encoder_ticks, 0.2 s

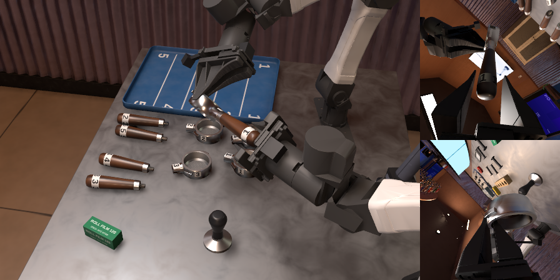R joints 15 -14 119 21 41 -92, 410 -104 230, 32 87 -38, -54 -17 -83, 8. L joints 38 -26 149 -33 78 35, 319 20 228, 64 -77 1, 64 52 -57, 48. Camera 404 690 819, -2 -75 -66, -100 2 0
2216,1894,3397,2284,2512,1001,8,2483,1747,3742,1670,2935,2442,48

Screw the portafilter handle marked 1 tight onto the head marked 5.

2216,1894,3397,2284,2512,1001,0,2485,1742,3729,1743,2984,2703,48
